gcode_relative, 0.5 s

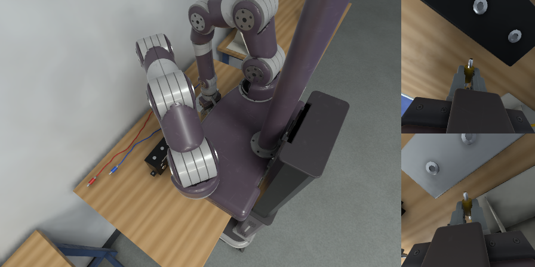R 260 -198 98, -7 0 -100, -42 -91 3, 16. L 254 46 100, -6 5 -100, 41 -91 -8, 16. Base. Camera -92 331 968, 33 -39 -86, -83 -55 -6

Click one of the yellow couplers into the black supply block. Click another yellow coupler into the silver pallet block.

T1 G91 G1 X-1.4 Y7.2 Z-34.9 A0.4 B-2.8 C18.3 S0.0
T2 G91 G1 X-2.0 Y-7.3 Z-35.0 A-2.2 B-1.9 C-18.2 S0.0
